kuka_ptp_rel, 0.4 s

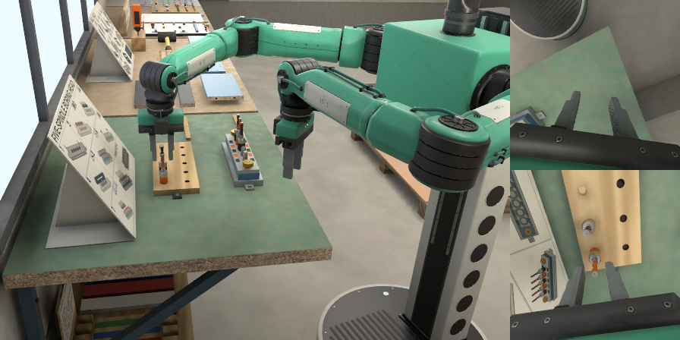R joints 92 36 -97 74 -87 85 -39, 715 -265 100, 0 0 -100, -97 24 0, 30. L joints 94 25 -87 109 94 -93 -145, 502 36 167, 0 0 -100, 76 65 0, 42. Torso joints 621. Base. Camera 1015 910 675, -39 -80 -46, -91 42 4

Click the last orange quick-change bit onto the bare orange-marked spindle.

R: PTP_REL {A1 -1.48, A2 -0.32, A3 -1.80, A4 -0.43, A5 -0.33, A6 -2.90, A7 -0.08}
L: PTP_REL {A1 0.03, A2 0.01, A3 0.02, A4 0.05, A5 0.03, A6 -0.02, A7 0.04}
